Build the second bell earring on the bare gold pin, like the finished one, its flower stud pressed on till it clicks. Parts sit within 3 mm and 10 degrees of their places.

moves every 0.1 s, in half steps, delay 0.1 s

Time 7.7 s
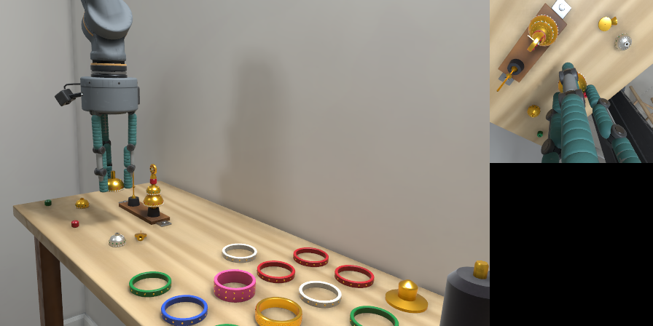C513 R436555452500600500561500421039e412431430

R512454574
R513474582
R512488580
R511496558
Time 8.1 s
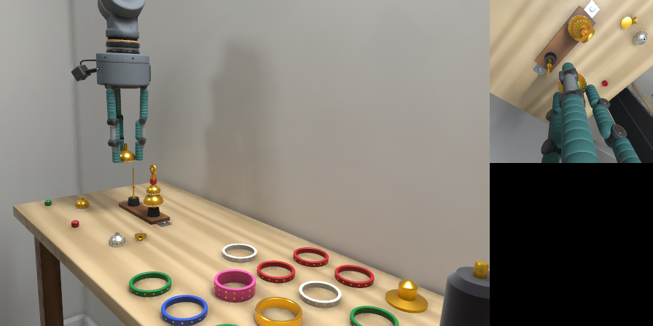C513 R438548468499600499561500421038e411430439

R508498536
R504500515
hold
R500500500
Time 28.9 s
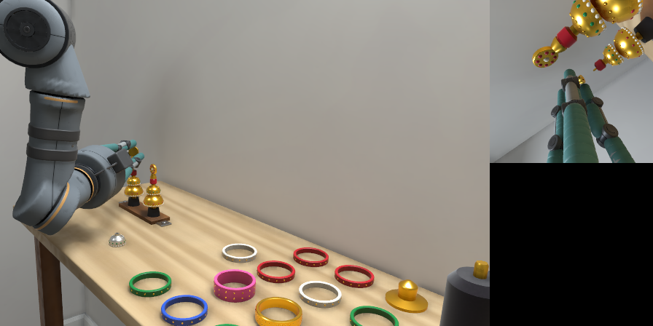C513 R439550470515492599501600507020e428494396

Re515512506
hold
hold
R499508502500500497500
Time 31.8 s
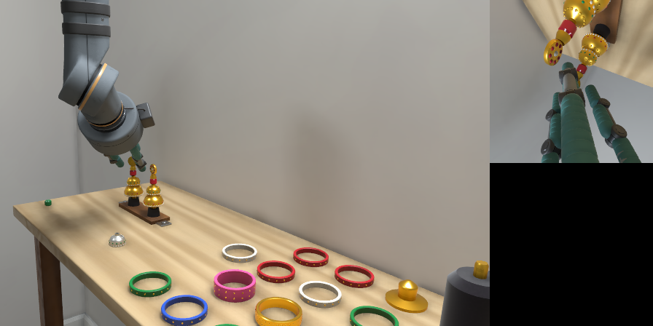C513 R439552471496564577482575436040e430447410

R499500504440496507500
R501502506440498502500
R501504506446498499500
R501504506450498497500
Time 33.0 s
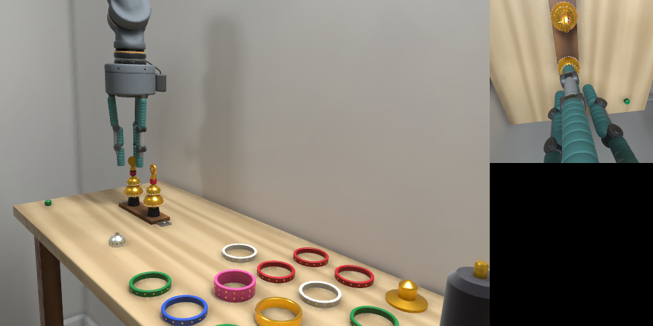C513 R439553473500600500483500401032e413429454

hold
hold
hold
R500502500500496500468
R501500498500494500500
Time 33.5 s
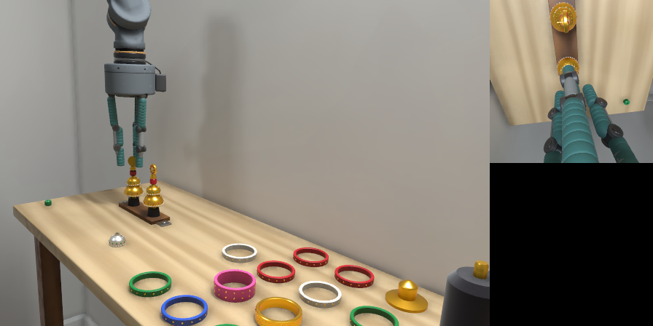C513 R439553473500600500483500401032e413429454

R501500498
hold
hold
R500500500500496500500
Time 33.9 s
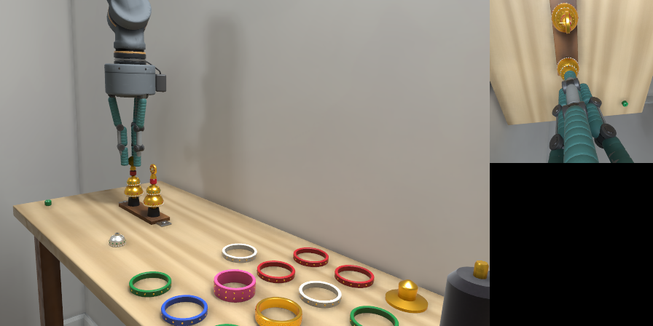C513 R439553472500600500486500401012e413429454

R500500500500474500500
R503500500500448500500
R503500500500422500500
R502500501500404500500
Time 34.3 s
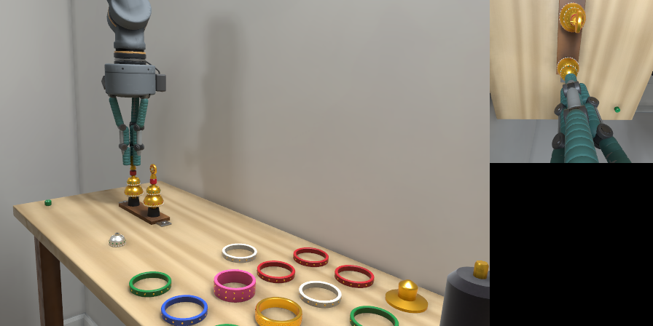C513 R439553472500600500514500401008e413429453

R502500501500398500500
R502500501500396500500
R502500501500396500500
R502500501498396499500
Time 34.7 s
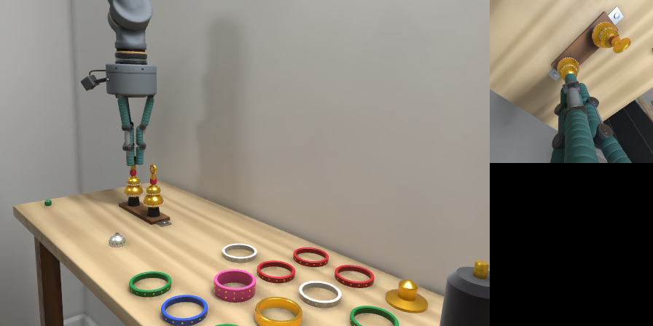C513 R439553473500600500579500439008e414430451

R500500503498396499500
R500500503499394502500
R500500503499394502500
R500500503500400500500
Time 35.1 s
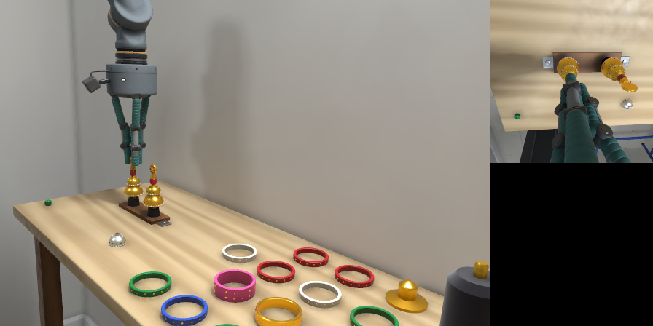C513 R440553473500600500599500514008e414431451

R500500503500414500500
R499500502500432500500
R499504502500462500500
R500508500500488500500
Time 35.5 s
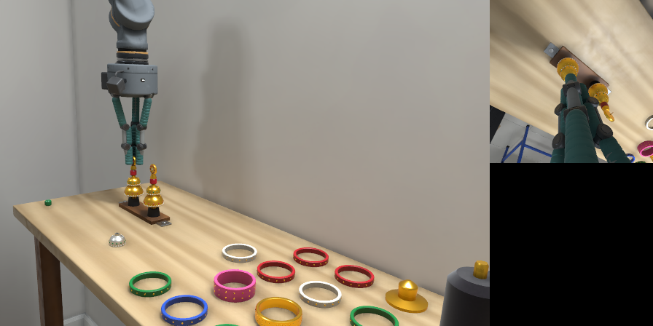C513 R439553474500600500575500566008e414431450

R500510500
R500512500
R500512500
R500514500
R500516500
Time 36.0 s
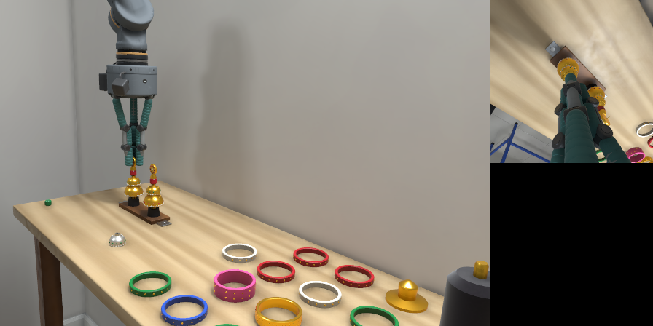C513 R439554474500600500574500568008e414432450

hold
hold
R501508498
R501500498
R500496500
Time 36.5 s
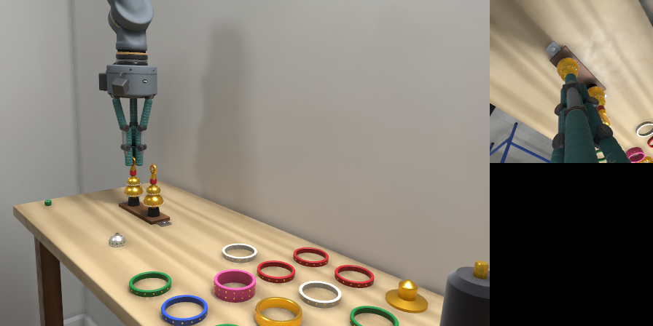C513 R439554474500600500574500568008e414432450

R500494500
R500494500
hold
hold
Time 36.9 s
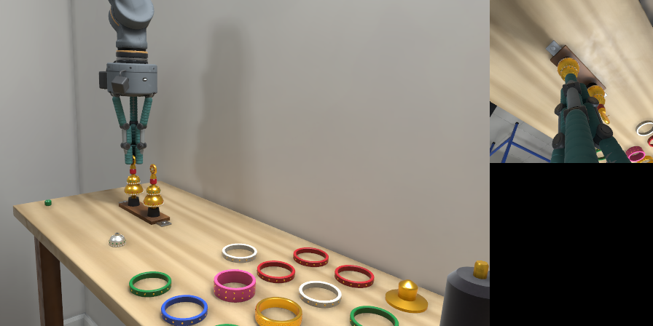C513 R439553474500600500574500567008e414431450

hold
hold
R500504500
R500506500
hold
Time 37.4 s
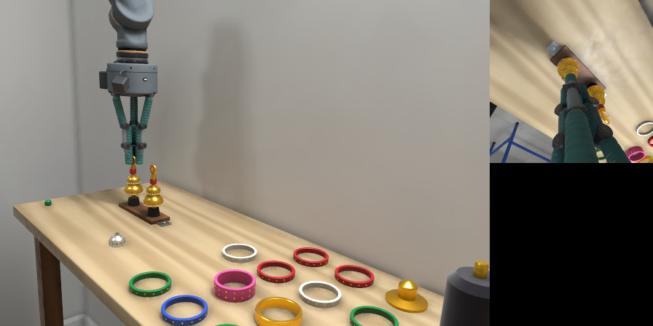C513 R439553474500600500574500567008e414431450

R502502501500500500535
R500502500500498500500
R500500500500496500500
R500500500501496498500
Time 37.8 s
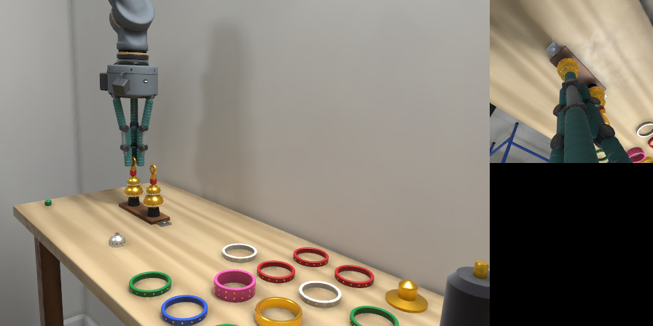C513 R439554474499600500573501568021e414431450

R500498500
R500486500500502500500
R500470500500504500500
R500448500500504500500
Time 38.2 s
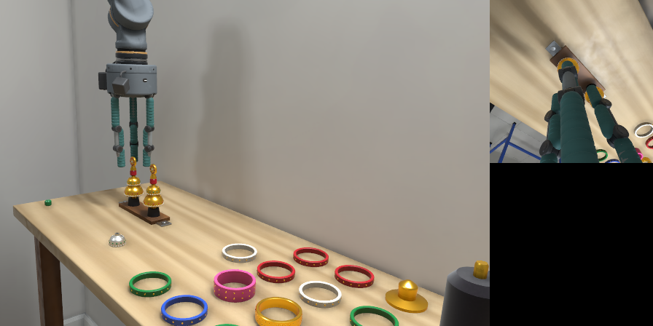C513 R439552474500600500573500569043e414431450

R498428499
R500424500
R500434500
R500454500
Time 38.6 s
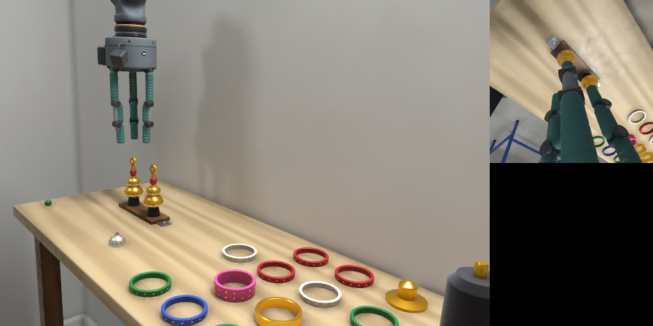C513 R439537474500600501574499567043e406422443

R500472500
R500486500
hold
hold
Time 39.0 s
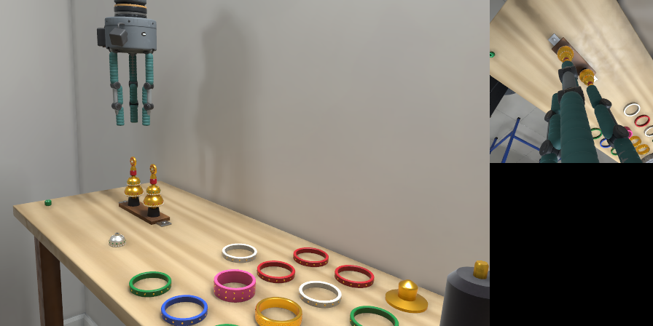C513 R439531474500600500574500567043e404421442

hold
hold
hold
hold
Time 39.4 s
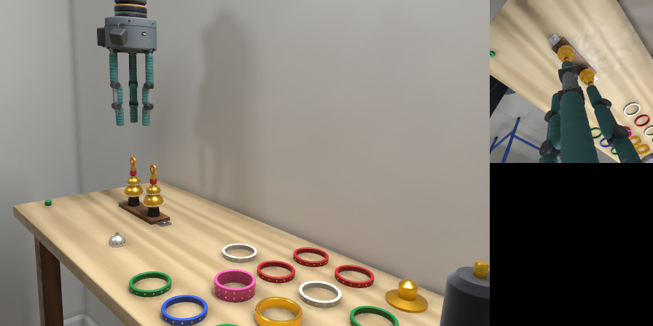C513 R439531474500600500574500567043e404421442

hold
hold
hold
hold
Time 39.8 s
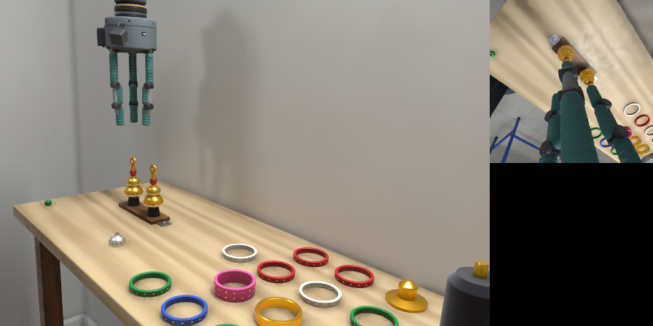C513 R439531474500600500574500567043e404421442

done
